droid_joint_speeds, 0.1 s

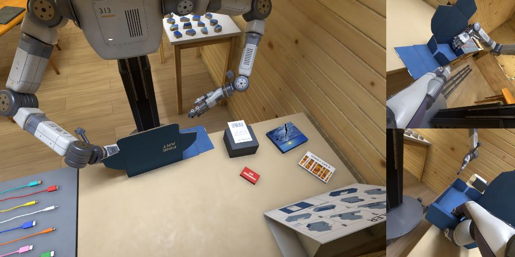R joints 30 39 -52 93 88 -74 -65, 397 -124 836, -17 4 -98, -19 98 7, 6, tips 18 39 123, 24 61 126, 5 59 125, -13 57 122, -27 57 108. L joints -16 78 -36 107 143 -55 -28, 198 244 910, -69 -68 -23, -71 60 37, 28, tips 55 -104 74, 27 -143 97, 5 -151 106, -17 -143 101, -40 -123 85. Torso joints 793. Base. Camera 919 12 1646, -58 18 -80, 28 96 2

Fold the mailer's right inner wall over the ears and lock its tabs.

[0.02, -0.05, -0.03, -0.02, -0.06, 0.00, 0.16, 0.91, -0.004, 0.019, 0.000, 0.012, -0.015, 0.001, 0.000, -0.016, 0.000, 0.000, 0.000, 0.000, 0.001, -0.016, 0.000, 0.13, -0.78, -0.12, -0.91, -0.07, -0.44, -0.20, 0.71, 0.000, 0.000, 0.000, 0.000, 0.000, 0.000, 0.000, 0.000, 0.000, 0.000, 0.000, 0.000, 0.000, 0.000, 0.000, 0.001, 0.000, 0.000, 0.00]
